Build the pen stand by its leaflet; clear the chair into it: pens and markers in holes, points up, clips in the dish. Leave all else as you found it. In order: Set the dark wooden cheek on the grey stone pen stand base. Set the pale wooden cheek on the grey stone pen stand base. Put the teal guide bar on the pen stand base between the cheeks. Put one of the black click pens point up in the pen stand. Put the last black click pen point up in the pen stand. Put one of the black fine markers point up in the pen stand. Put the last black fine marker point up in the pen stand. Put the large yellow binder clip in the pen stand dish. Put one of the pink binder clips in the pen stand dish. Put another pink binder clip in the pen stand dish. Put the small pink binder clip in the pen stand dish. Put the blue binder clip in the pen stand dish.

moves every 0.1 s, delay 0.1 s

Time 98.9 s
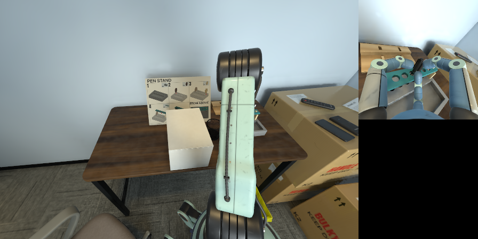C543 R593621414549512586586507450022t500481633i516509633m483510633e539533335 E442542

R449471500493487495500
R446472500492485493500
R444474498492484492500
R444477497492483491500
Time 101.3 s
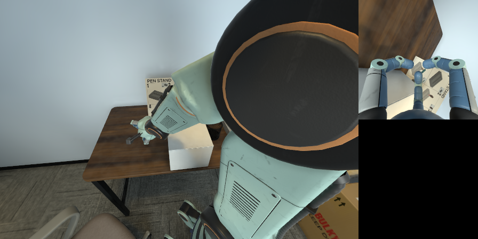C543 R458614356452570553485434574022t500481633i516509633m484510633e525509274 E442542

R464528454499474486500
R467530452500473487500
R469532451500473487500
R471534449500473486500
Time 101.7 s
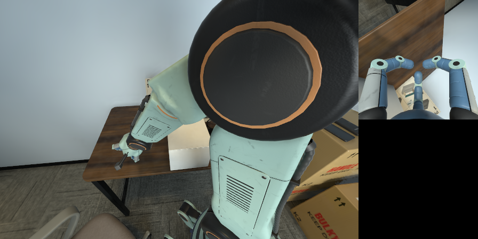C543 R444625337452580535445441560022t500481633i516509633m484510633e520510280 E442542

R474536448500473487500
R476537447501472487500
R478537447501472488500
R481537447501473489500
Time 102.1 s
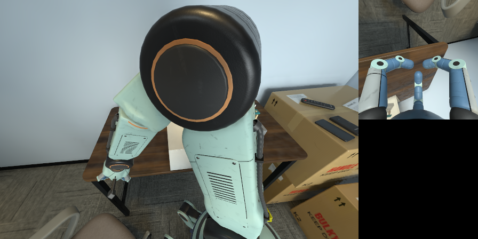C543 R432641312460590517414457526022t500481633i516509633m484510633e504515286 E442542

R484538446501473489500
R485539446501472489500
R486538447501473490500
R488538446502473491500
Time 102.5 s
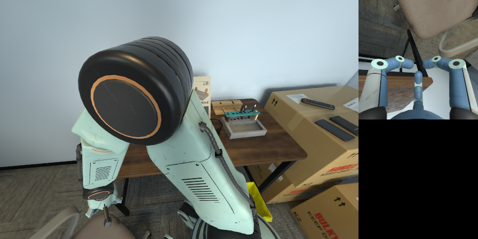C543 R426656290471595506405472488022t500481633i516509633m484510633e487523284 E442542

R490537445502472492500
R490535447502473493500
R490534447503473494500
R491533446503473495500
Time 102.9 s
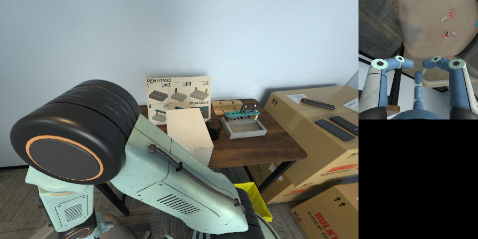C543 R422670269480598501413483454022t500481633i516509633m484510633e474532278 E442542

R491532445503473496500
R490530446503474498500
R490530444503473499500
R490528444502474500500
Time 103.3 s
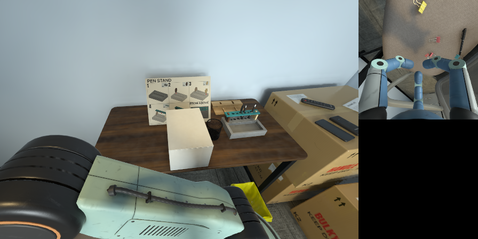C543 R418684246487599500437492423022t500481633i516509633m484510633e462545264 E442542

R491527445502475500500
R492528444503475501500
R493527446503477502500
R494527449502478503500
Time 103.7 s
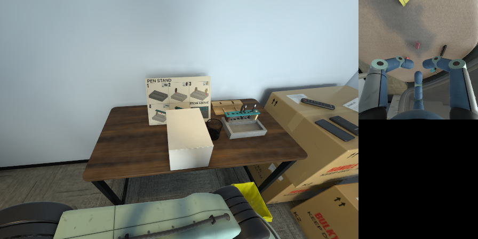C543 R414696221487599500471496404022t500481633i516509633m484510633e456558248 E442542

R496527456502481503500
R497525465501486503500
R498524474500489502500
R499522483500493502500
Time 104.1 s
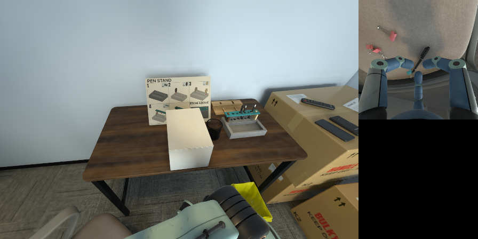C543 R413708202484599500499500400022t500481633i516509633m484510633e455572234 E442542

R500518490500496501500
R500512495
R500506499
hold
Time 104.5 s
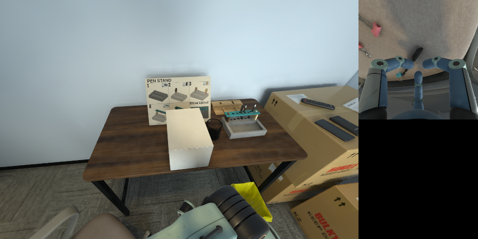C543 R413716196483599499507500400022t500481633i516509633m484510633e455580230 E442542

R500500500
hold
hold
R500508500t500494500i505503500m495503500
R499516500500501500500
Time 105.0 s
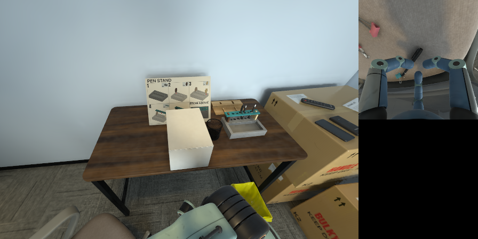C543 R413716196483599499507500400022t500481633i516509633m484510633e454580230 E442542

R499518500
R499516500500501501500
R499514500500501501500
R500511500
